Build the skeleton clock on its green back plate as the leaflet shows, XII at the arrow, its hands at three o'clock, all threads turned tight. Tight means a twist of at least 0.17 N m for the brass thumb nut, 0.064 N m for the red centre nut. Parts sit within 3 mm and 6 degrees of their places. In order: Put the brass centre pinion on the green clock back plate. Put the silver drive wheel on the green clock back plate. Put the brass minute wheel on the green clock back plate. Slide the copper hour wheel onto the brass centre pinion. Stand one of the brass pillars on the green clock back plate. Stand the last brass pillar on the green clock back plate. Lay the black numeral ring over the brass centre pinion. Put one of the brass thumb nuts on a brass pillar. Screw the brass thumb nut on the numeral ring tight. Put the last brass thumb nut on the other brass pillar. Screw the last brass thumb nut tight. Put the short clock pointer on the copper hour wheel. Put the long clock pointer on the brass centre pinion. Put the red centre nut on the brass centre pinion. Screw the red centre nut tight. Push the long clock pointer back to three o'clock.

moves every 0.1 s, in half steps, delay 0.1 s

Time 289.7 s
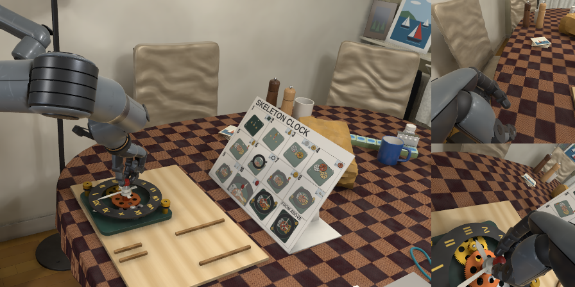C526 R456657503496600498545503589010t516532624i524558625m506558624r486543556e451561408 L408641576545584472461490408013t516474623i525433625m506457574r487460567e297565591

R501508502495500508500
R500508500
R499506498
R500504500
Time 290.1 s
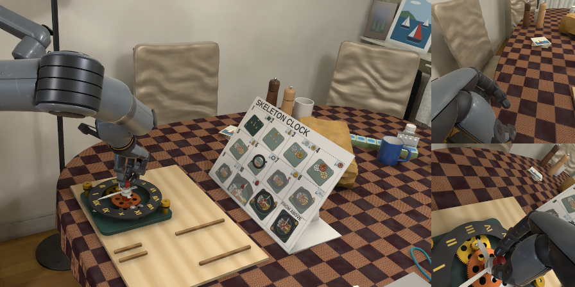C526 R456659504490599495545509589010t516532624i524558625m506558624r486543556e452561410 L408641576545584472462490408013t516474623i525433625m506457574r487460567e297565591

R500502500
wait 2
Rt500507498i500496499m500498499
Rt500502500i500499500m500499500
Rt500499500i500501500m500501500
Rt500499500i500501500m500502500
Rt500498500i500502500m500502500
Rt500498500i500502500m500503500
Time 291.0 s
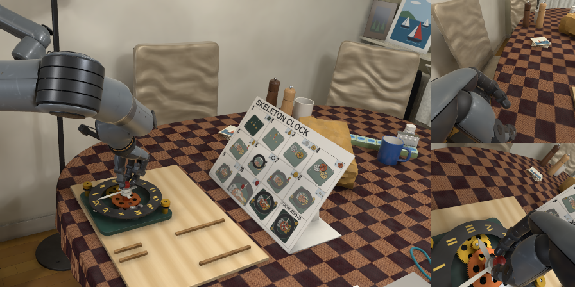C526 R456660504491599495545509589014t516530624i525560626m506560624r486543556e453561410 L408641576545584472461490408013t516474623i525433625m506457574r487460567e297565591

Rt500495500i501507500m500506500r500499502
Rt501493500i501510499m500508500r500499505
R500500500t501496499i501507499m500507500r500499505
Rr500499505
Rr500499505
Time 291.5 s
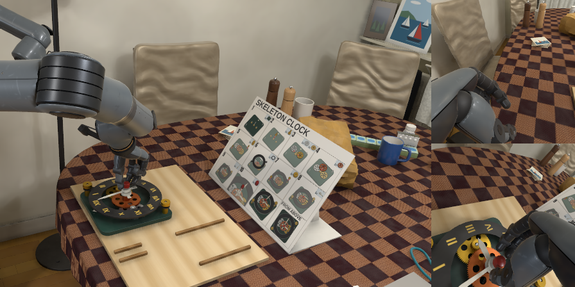C526 R456660504491599495545509589028t517524624i526569625m506568624r487542561e453561410 L408641576545584472461490408013t516474623i525433625m506457574r487460567e297565591

Rr500499504
Rr500499503
hold
hold
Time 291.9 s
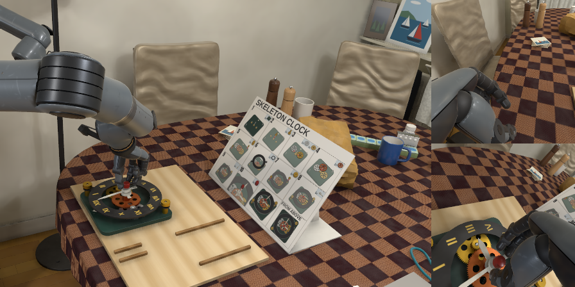C526 R456660504491599495545509589029t517524623i526569625m506569624r487540566e453561410 L408641576545584472461490408013t516474623i525433625m506457574r487460567e297565591

R499500498501500497500
R499500498503500494500
R497500499504500491500
R496502498506500490500
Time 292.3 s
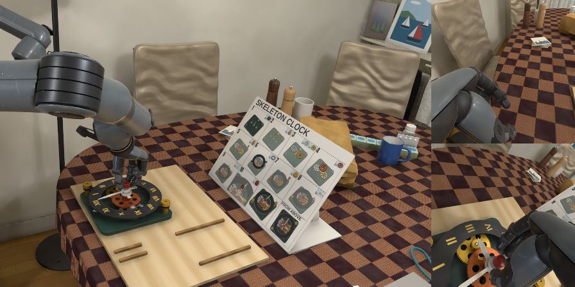C526 R456660504494600496545506589029t517524623i526569625m506569624r487540566e452561410 L408641576545584472461490408013t516474623i525433625m506457574r487460567e297565591

R496502498507500491500
R499500498505500492500
hold
hold
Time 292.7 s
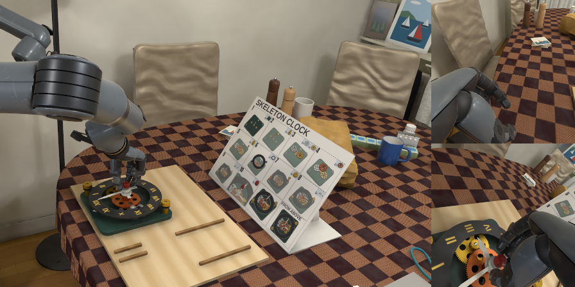C526 R456660504500600500545500589029t517524623i526569625m506569624r487540566e452562409 L408641576545584472461490408013t516474623i525433625m506457574r487460567e297565591

hold
Rt500503501i500495500m500495500
hold
R500500500500502500500t500504500i500495500m500495500
Rt500505500i500495500m500495500
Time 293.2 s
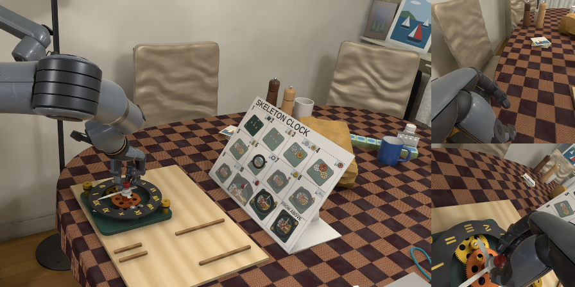C526 R456660504500600500545500589022t517527624i525565625m506565625r487540566e452562408 L408641576545584472461490408013t516474623i525433625m506457574r487460567e297565591

R500500500500504500500t500505500i500495500m500495500
R499500498500512500500t500504500i500495500m500495500
R497502499500546500500t500505500i500495500m500495500
R498502501502582499500t500505500i500499500m500497500
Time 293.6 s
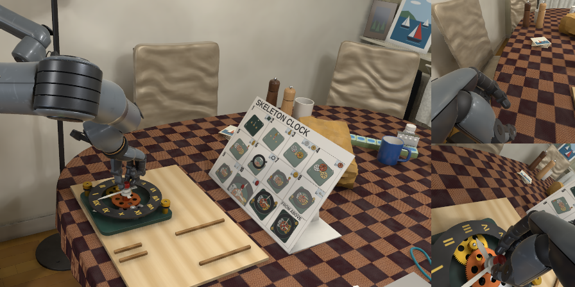C526 R456660503499600500553501585013t517531624i525561625m506560625r487540566e452562409 L408641576545584472461490408013t516474623i525433625m506457574r487460567e297565591

R499500503501600497500t500501500i500498500m500499500
R501500502501608497500t500505498i500496498m500497498
R501500502501610497500t501509497i499494498m500495497r500500497
R501500502501610497500t502513496i499493498m500493497
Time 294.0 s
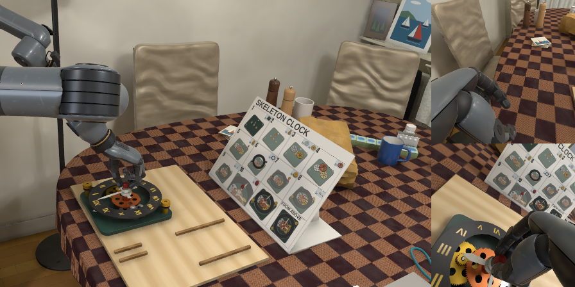C526 R456660504499600500596501526010t516532624i525559625m506559625r487540566e457568420 L408641576545585472462490408013t516474623i525433625m506457574r487460567e297565591

R500500500501610497500r500500497e511528598
R500498500501610497500m500495498r500500497
R498500501499610498500r500500497
R498500501500610500500r500500497e495518563
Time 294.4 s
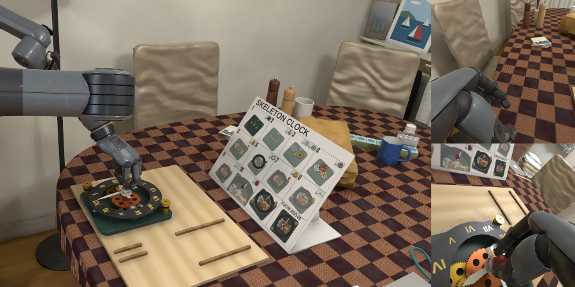C526 R456661504500600500585500448009t517533624i525559625m506558625r487540562e460575440 L408641576545585472462490408013t516474623i525433625m506457574r487460567e297565591

R500500500502610499500e493496555
R500500500502610499500t501511497r500501497e493496543
R500500500502610499500e495504524
R498500501502606499500
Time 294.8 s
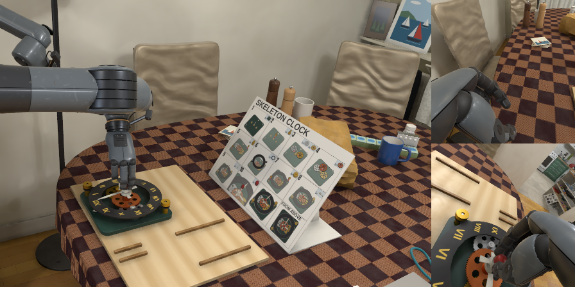C526 R456661504500600500518500402009t517534623i525559625m506558625r487541559e459577451 L408641577545584472462490408013t516474623i525433625m506457574r487460567e298565591

R498500501503570501500r500501499
R497500499503530501500 L500498500
hold
Rr500501499
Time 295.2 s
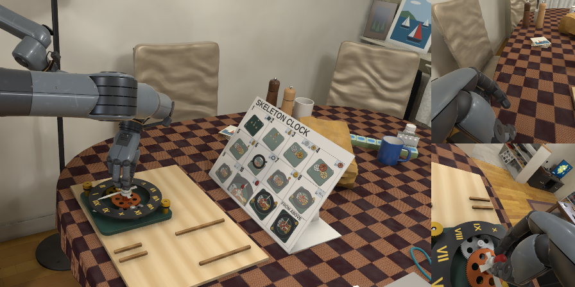C526 R456661504500600500475500403009t517534624i525559625m506558624r487542557e459580451 L408641576545585472461490408013t516474623i525433625m506457574r487460567e298565591

R498500501t501509497
R498498501500496500500t500504499i500497499m500498499
R500498500500492500500t500499500i500501500m500501500r500499501
R500498500500458500500t500499500
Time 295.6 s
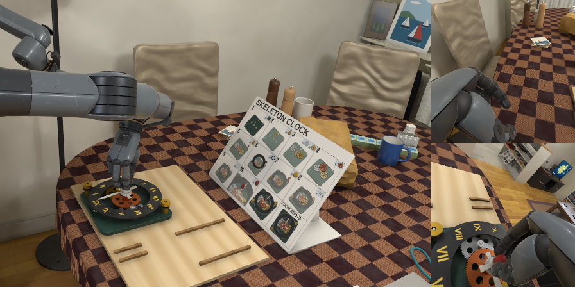C526 R456661504500600500476500403010t517533624i525560625m506559625r486543557e459580451 L408641576545585472461490408013t516474623i525433625m506457574r487460567e298565591

R498498501498416501500t500498500i500502500m500502500
R498498501498396501500t500498500i500502500m500502500
R500500500498390501500t500496500i500505500m500505500e497454495
R500500500497390499500t500495500i501506499m500507500r500499504
